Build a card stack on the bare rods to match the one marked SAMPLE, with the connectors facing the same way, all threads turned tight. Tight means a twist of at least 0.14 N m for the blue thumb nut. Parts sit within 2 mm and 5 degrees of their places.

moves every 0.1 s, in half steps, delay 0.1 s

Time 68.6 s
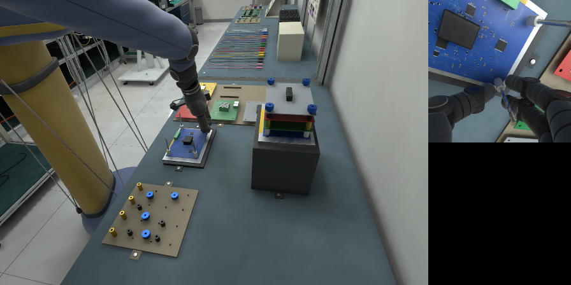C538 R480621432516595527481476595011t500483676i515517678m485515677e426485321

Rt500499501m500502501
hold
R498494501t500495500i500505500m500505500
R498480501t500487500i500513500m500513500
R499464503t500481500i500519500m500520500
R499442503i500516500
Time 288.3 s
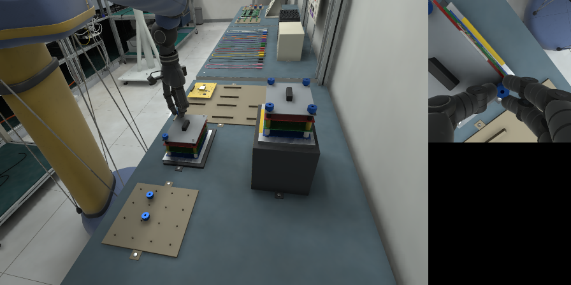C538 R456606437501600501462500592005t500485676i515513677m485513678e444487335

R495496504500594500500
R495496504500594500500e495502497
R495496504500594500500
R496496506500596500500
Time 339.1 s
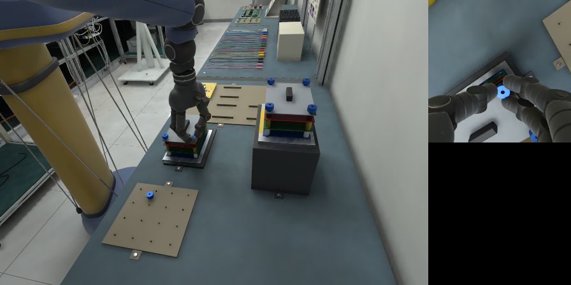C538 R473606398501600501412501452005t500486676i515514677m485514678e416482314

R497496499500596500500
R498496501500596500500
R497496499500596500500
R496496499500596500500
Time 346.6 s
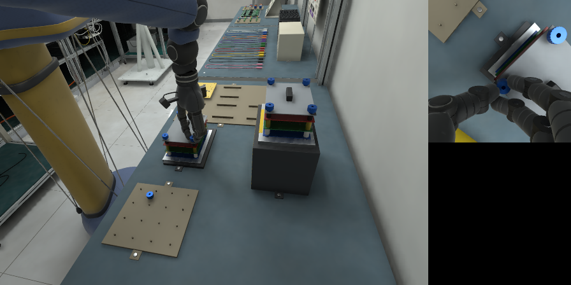C538 R474606397501600501457500590000t500489675i515519678m485498672e415484314

R498496501500520500500
R498496501499520498500
R498494501499518498500
R498496501500518500500
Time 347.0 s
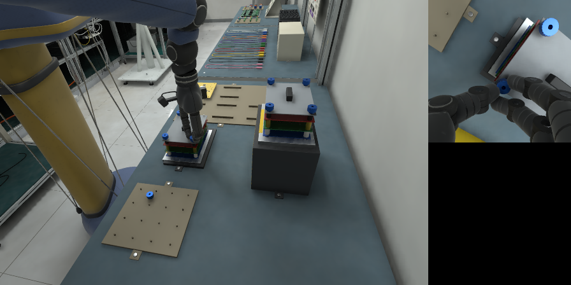C538 R474606397501600501470500595000t500489675i515519678m485498672e415483314

R498496501500520500500
R498496501500520500500
R499496503499518498500
R499496503499518498500
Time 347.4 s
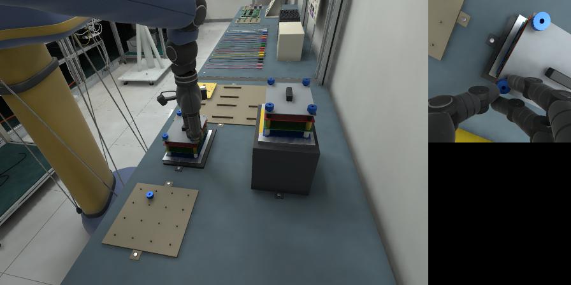C538 R474606397500600501483499598000t500489675i515519678m485498672e414483313

R498496501500518500500
R499496503500498500500
hold
hold
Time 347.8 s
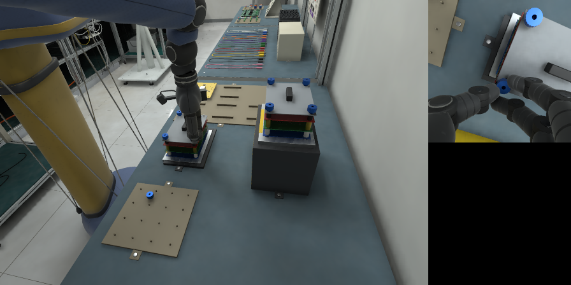C538 R473606397501600501486499599000t500489675i515519678m485498672e414484313

Rt500523488i500474489
hold
Rt500520490i500477491m500493497
Rt500509497i500490497m500497499
Rt500499500i500501500m500501500
Rt500498500i500502500m500502500
Rt500497500i500503500m500503500
Rt500497499i500503499m500504500
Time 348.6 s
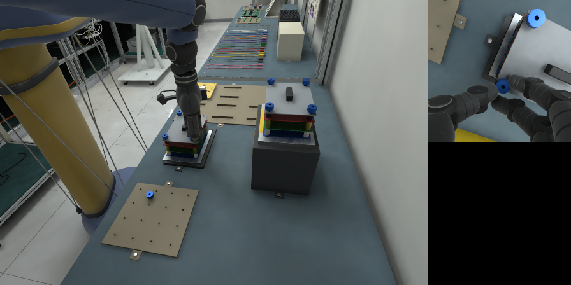C538 R474606397501600501486499599002t500486676i515521679m485500673e414484313

R496498501t500491500i500507500m500516503
Rt500491500i500507499m500518504
Rt500493501i500503500m500516504
Ri500497500m500510503
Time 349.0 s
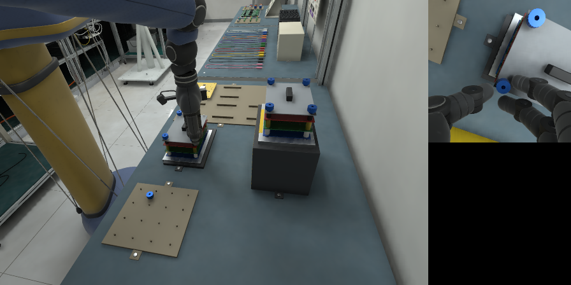C538 R474606397501600501486499599021t500477676i515528678m485515676e414484313

Ri500495500
Rm500503501
hold
hold
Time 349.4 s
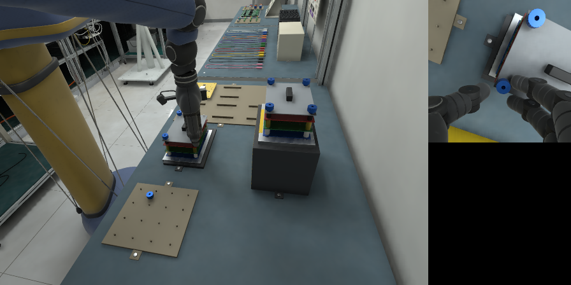C538 R474606397501600501486499599024t500476677i515524678m485522678e414484313

R495482497500496500500t500499500i500501500m500502500
R489468491500486500500
R469464470500460500500
R450470449500432500500
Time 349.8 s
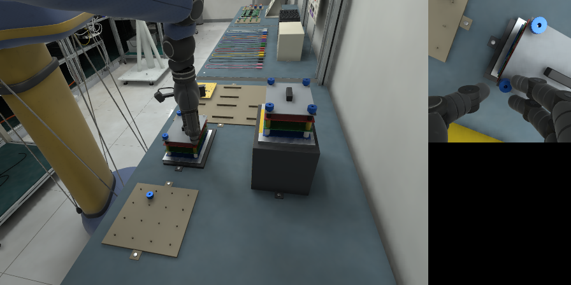C538 R471602393501600501472499596026t500475677i515524678m485524678e409480310

R442482439500422500500
R442492437500418500500
R447496439500420500500
R447496441500422500500
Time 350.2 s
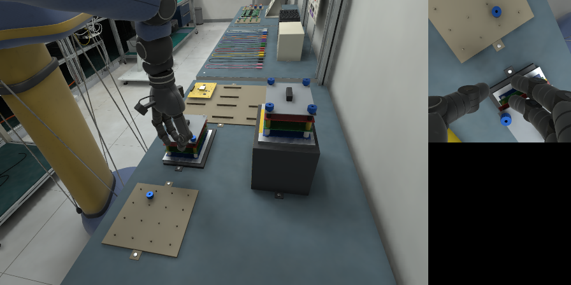C538 R459600379501600501423500563026t500475677i515524678m485524678e393474303

R447498439500422500500
R445498440500424500500
R448504443500426500500
R450526449500430500500
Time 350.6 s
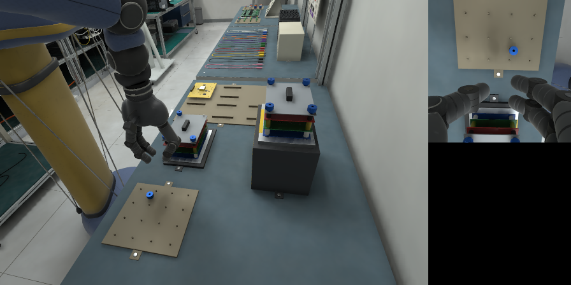C538 R448600366500600501401500511026t500475677i515524678m485524678e377466299

R459548457500442500500
R472564471499462498500
R487564485499480498500
R493552498
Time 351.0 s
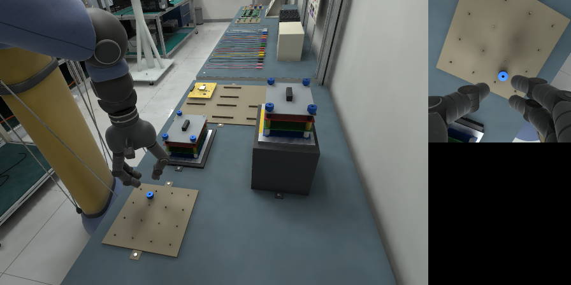C538 R442613359500600500402500479027t500475677i515525678m485524678e374467298

R496534501
R497514503
hold
R496496501
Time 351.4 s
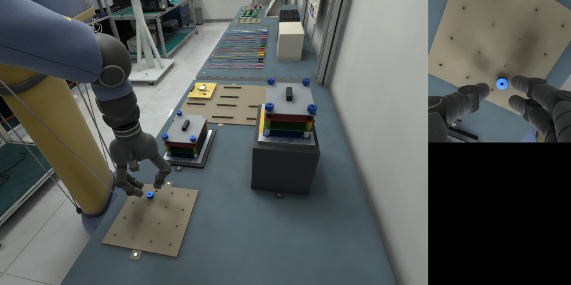C538 R442618359500600500402500479027t500475677i515525678m485524678e376468299

hold
R499500503
R499508503
R499516503
